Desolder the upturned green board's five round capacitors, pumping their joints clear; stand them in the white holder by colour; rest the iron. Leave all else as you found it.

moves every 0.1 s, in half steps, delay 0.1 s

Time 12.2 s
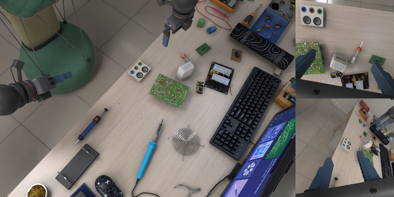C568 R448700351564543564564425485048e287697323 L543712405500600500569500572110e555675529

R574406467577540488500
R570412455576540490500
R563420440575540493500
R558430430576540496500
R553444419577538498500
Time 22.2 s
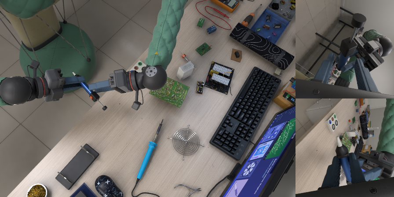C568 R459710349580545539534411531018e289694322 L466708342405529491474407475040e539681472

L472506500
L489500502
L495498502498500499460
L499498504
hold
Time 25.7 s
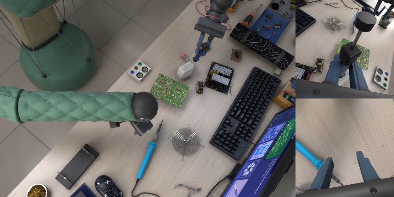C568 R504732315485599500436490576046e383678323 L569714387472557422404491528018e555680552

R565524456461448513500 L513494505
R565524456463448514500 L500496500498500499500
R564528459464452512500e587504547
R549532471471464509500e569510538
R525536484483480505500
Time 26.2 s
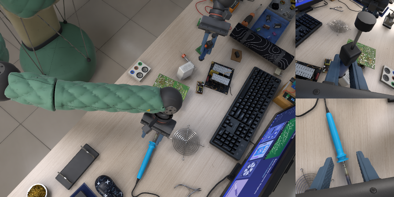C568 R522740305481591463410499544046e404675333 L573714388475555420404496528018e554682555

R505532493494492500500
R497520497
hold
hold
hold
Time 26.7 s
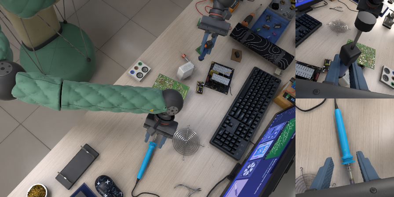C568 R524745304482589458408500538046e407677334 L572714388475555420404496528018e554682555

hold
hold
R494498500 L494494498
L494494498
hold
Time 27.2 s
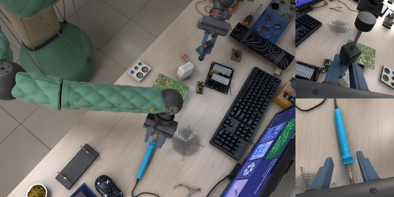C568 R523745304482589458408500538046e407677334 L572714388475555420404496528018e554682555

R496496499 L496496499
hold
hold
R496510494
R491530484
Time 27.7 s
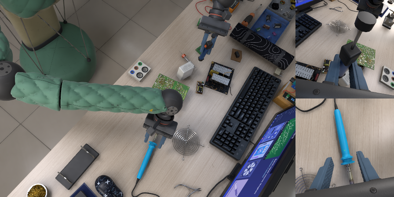C568 R523745303482589458408500538046e406677334 L572714387475555420404496528018e554682554

R487548476
R486554474
R489544479
R490530486e516528508
R494510493e520518509
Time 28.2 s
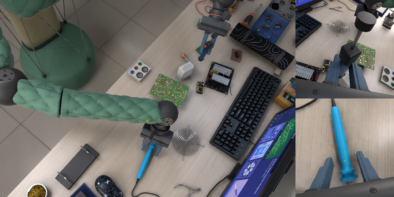C568 R521758298482589458408500538046e406684333 L572714387475555421404496528018e554682554

R496500499501500498460e518516509
R498498499500500500460e519516511
R498496499500500500460e519514511
R497498501500500500460e517516511
Re516512510
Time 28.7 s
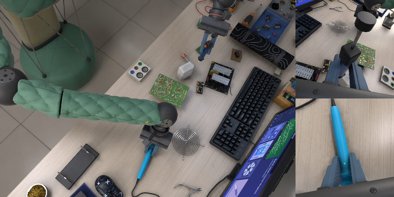C568 R521759297482589458408500538019e406684333 L572714387475555420404496528018e554682555

hold
hold
hold
R497484501
R497468501
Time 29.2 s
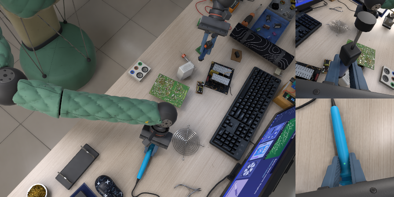C568 R521759297482589458408500538019e406684333 L572714387475555420404496528018e554682554

R497444501
R499428502498498499500
R504420506492494497500e509472510
R510420508483488494500e507462509
R518420515471480492500
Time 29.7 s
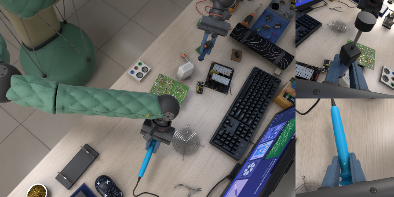C568 R522743298485588454407503536019e404677333 L572714387475555420404496528018e554682555

R525424520464474489500 L494498498501500498500
R532426524456470486500 L483504481507504494500
R533426525454468485500 L471510462512508490500
R535426528450468484500e504458512 L459518442518514485500e503476403
R535424528450466484500e506460513 L452524433523516483500
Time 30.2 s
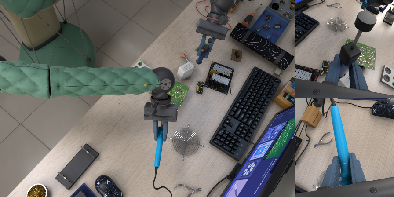C568 R529725303509566426403521507019e400664333 L568716382474561425405498531018e555681550

R535424532452466485500e508466514 L451522431523516483500
R534422534452468485500 L452522433523516483500
R536422536450468484500 L454518439521514484500
R533428538454468485500 L458516446516510487500
R531442543466474489500 L463510457509506493500
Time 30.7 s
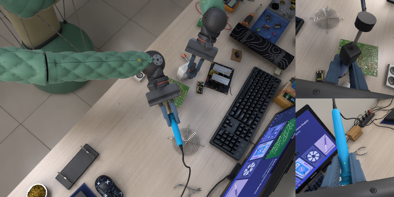C568 R539706312540527412410529468019e398652335 L557722365474577442411504545018e554672525

R526464546479484492500e528496517 L471506470
R518480538489494496500 L479502482501500498500
R511490529494498498500 L485500488
L490496492
R499498504
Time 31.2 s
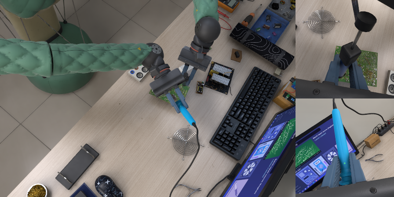C568 R545700321549513414415528455019e401648339 L552724359475580445411505546018e552670516

hold
hold
hold
hold
L497498501
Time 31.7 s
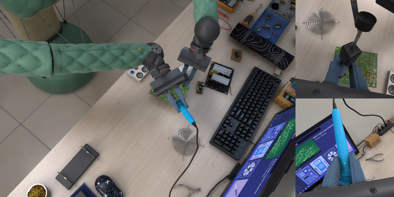C568 R545700321549513414415528455019e402648339 L552724359475580445411505546018e552670515

hold
hold
R497494501 L497496501
hold
hold
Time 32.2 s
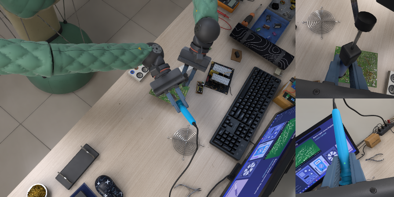C568 R545700321549513414415528455019e402648339 L552724359475580445411505546018e552670515

hold
R518506504506502502500 L498498495506502502500
R535516509511506504500 L497500490511504504500
R535536515
R519552518504502501500
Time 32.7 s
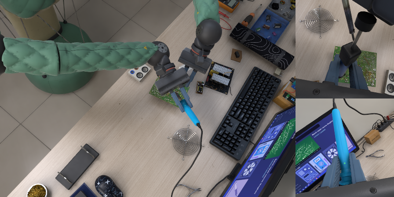C568 R550702322547518414413528459019e406650341 L552725358473582449412501548018e552670512

R508560520e537546509
R505558521498500499500e538544512
R502538513 L494488498
R500514506
R494480498
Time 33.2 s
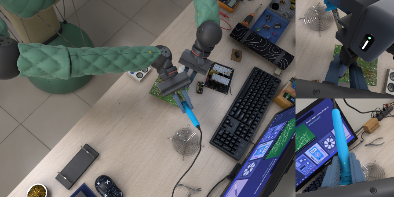C568 R552714326547522415414531460019e411657342 L552726358473582450412500548018e552670512

R486460491
R468468484
R455494477499502497500 L499496502498498499500
R473532488511506493500e500532489 L504500508489494507500
R501560504524512487500e530560500 L508502514478488513500
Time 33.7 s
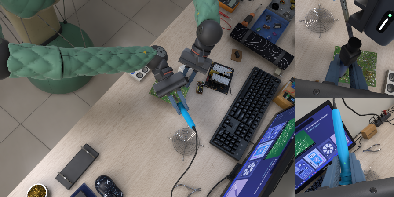C568 R546711322546520414413530460019e406654339 L552725358473581448412501547018e552670512

R519572518529516485500e546574508 L513502522471484515500
R521574518530516483500e542580507 L513500522469484516500
R519570518530516483500e541576511 L511498521469484516500
R513566516529514485500e538570512 L508498520471484515500
R509544516519508490500 L504502512481490510500
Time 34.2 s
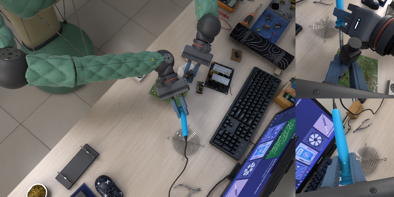C568 R551730326538537415414549483019e413668340 L556726363472561426406499535018e555681527

R503518516 L502500505
R498502510 L497500501497500501500
R496498505500500500500 L497498501
hold
hold
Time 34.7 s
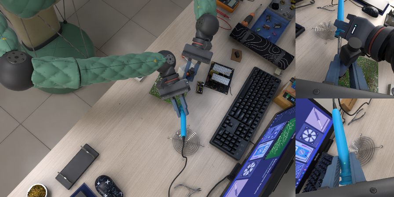C568 R552734329537540416416552488019e415673341 L556727364472555421405498532018e556686533

hold
hold
hold
hold
L496496501
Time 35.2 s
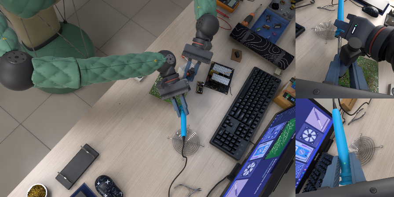C568 R552734329537540416416552488019e415673341 L557727364472556422405498532018e556686533

hold
L496496499
hold
hold
R497498501500502500500 L497502501500498500500
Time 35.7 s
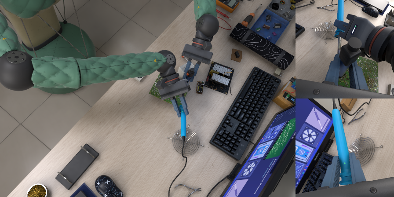C568 R552734329537540416416552488019e415673341 L556727364472556422405498532018e556686532

R499500504 L497506501
R498500506 L497506501500498500500
R499500504 L497500501499498502500
R497498503 Le500510489
hold
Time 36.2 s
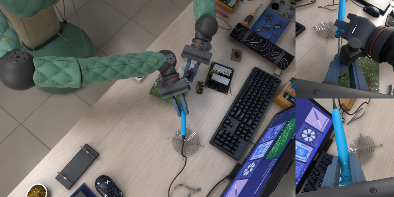C568 R553735329536540416416552488019e416673341 L556728364473555421405497530018e556687533

hold
hold
hold
hold
hold
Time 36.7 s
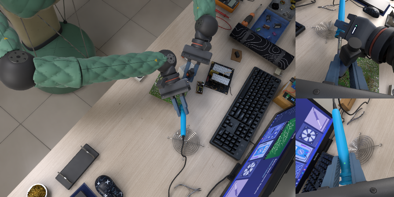C568 R553735330536540416416552489019e416673341 L556728364473555421405497530018e556686533

hold
hold
hold
hold
hold
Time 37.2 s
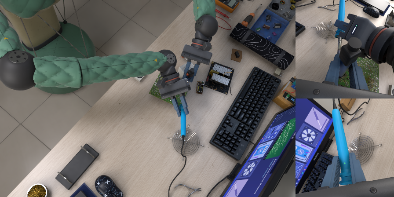C568 R553735330536540416416552489019e416673341 L556728364473555421405497530018e556686533

hold
hold
hold
hold
L496498501503500499500
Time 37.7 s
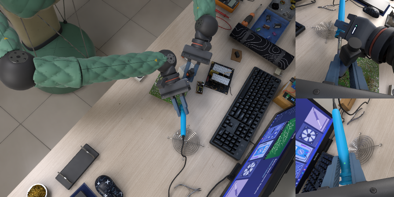C568 R553735330536540416416552489019e416673341 L556728364473555421405497530018e556686533

L492498497505500493500
L491498497506500489500
L491498497503500491500
L496496499
R498490499 L502490501498502506500
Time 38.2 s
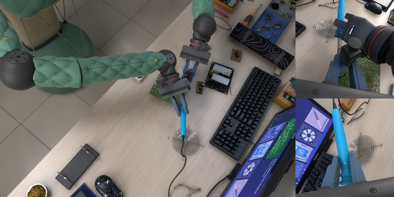C568 R552735330536540416416552489019e416673341 L555728363476558422405501530018e555682532

R496480494499498502500 L504484501497502509500
R485446484489492507500 L493484495508506503500
R470414476476488513500 L480484486521512490500
R462392471469486514500e467438492 L471486481530516483500
R461394473469484514500e467432496 L472488483533516480500
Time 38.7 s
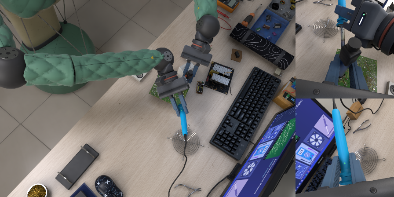C568 R549723326539534414414545478019e412667339 L554726362471564429407498536018e555681528

R463394474469484516500 L476490485532516482500
R470400476471486515500 L480490486530516483500
R501436496482492508500 L486492491519510488500
R532474516492496504500 Le492492465
R539518527
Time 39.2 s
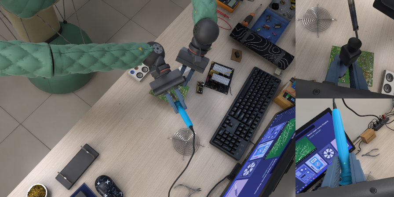C568 R545702322546519414413529460019e402650338 L549725359474582449412501547018e552669513

R523546523
R508562520e539544510
R504558518
R502534511
R499514508 L494488498
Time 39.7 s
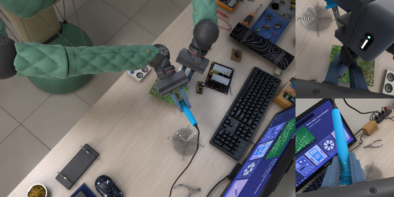C568 R550714326547521414413530460019e410655341 L550726359474583450412501547018e552668512

R494480498
R486460491
R468468484
R456496480500502500500 L497496501497498501500
R473532488513506494500e502532490 L504500508487492506500
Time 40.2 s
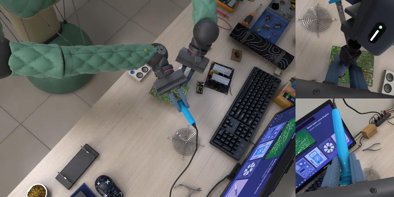C568 R546710325546519414413529460019e407654340 L550725358474582449412501547018e551668512

R501558504524512487500 L509502516476488513500
R519572518530516483500 L515502523470484517500
R521574518530518483500 L515500523469484516500
R519572518530516483500 L510498521469484516500
R515566516529514485500e540568513 L508498520471486515500
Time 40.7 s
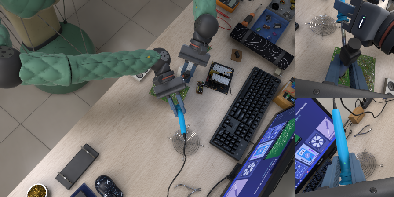C568 R548726326539534414413545478019e410665339 L553726363473566430407500536018e555677525

R507544515519508490500e532548512 L504500512481490510500
R503520516 L502504505
R498504510501500498500 L496502501497500501500
hold
hold
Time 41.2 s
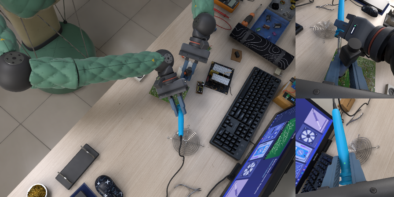C568 R550735329537541416416552488019e414673340 L554727365473556421405498531018e556684534

hold
R497496501 L498496499
hold
hold
R497496503 L497502501501500498500
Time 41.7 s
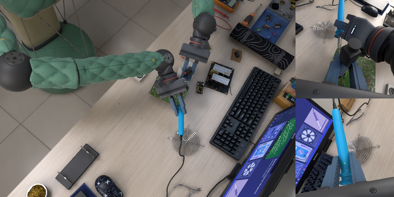C568 R550735330537541416416552488019e414673340 L554727365473556421405498531018e556685534

R496496505 L497506503503502499500
R495498507 L497506501
R498498506 L497500501500500500500
R499498504
hold
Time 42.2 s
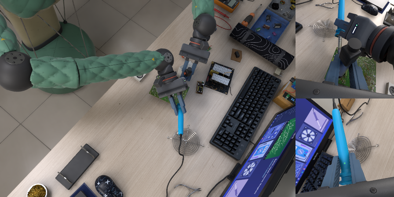C568 R550735331537540416416552488019e414673340 L554728365473556422405498531018e556685534

hold
hold
R497496503 L498498499500500500500
hold
hold
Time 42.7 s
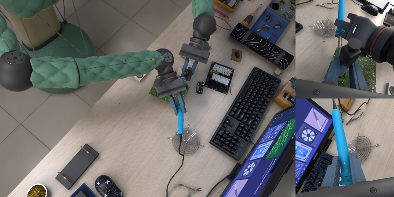C568 R550735331537540416416552488019e415673340 L554728365473556422405497531018e556685534

hold
hold
hold
hold
hold
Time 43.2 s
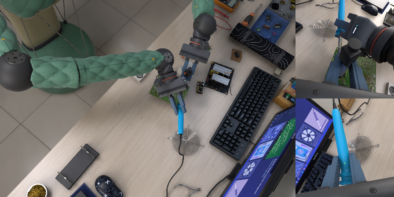C568 R550735331537540416416552488019e415673340 L554728365473556422405497531018e556685534

hold
hold
L496498499
L492500497502500494500
L489500496504500489500e498484476
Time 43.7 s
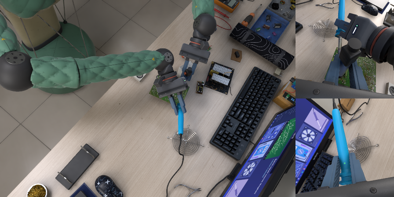C568 R550735331537540416416552488019e415673340 L554728365473556422405497531018e556685534

hold
L494498498
R498492499 L500492500498500506500
R498480495499500502500 L504484499497502509500
R489446483489494507500 L501482492508506501500
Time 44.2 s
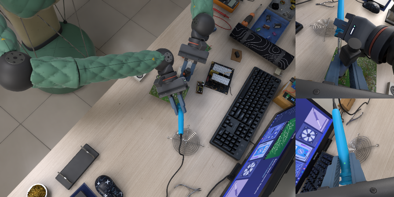C568 R550734331537540416415552488019e415673340 L554728365474558423405499531018e555682533

R481412472477488511500 L492486482521512490500
R473392463469484514500e474438497 L484486473530516483500
R474392461469484516500e473438499 L486490474532516482500
R479392465469484516500e474438501 L489490477533516480500
R483400470471486515500e478448503 L492490480530516481500
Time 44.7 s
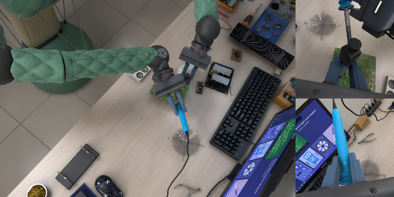C568 R546713323543526414413538468019e407659338 L552725359472574439409500542018e554676521

R509434493481490510500e508474514 L494492487519510488500
R535472515e542506524
R537520526e555528524
R521548523
R508562518
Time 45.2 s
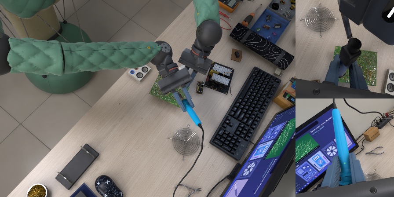C568 R551705324546520413413528460019e408651342 L552725358474583450412501547018e551669511

R505556517 L494494498
R502534513
R499510508
R494480500
R488460493
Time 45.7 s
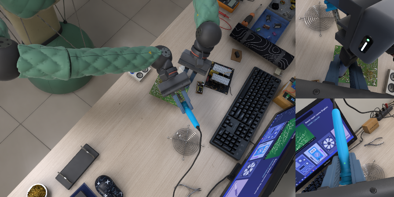C568 R552714325547522414413530461019e411657341 L552726358474583450412501547018e551669511

R469470485e491492497
R457494478499502497500 L497496501499498502500
R471532487511506493500 L504500508489494507500
R500558506524512487500 L508500514477488511500
R519572518529516485500 L515502523469484514500
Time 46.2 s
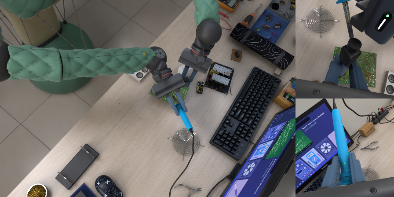C568 R547714323545523414413533464019e406656339 L553725358473579445411501545018e552670513

R521570518530516483500e545574510 L513502524469484516500
R517572517530516483500e543574511 L511500523469484516500
R515566516530516483500e538572512 L508498520471486515500
R509546516519508490500e528552510 L506500513481490510500
R503520516e522530510 L502504505492496505500
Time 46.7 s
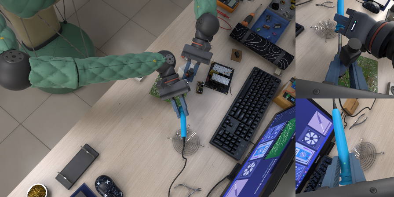C568 R552733327536540416415551488019e414671340 L556726363473559424405499532018e555682530

R498502510
hold
hold
hold
hold
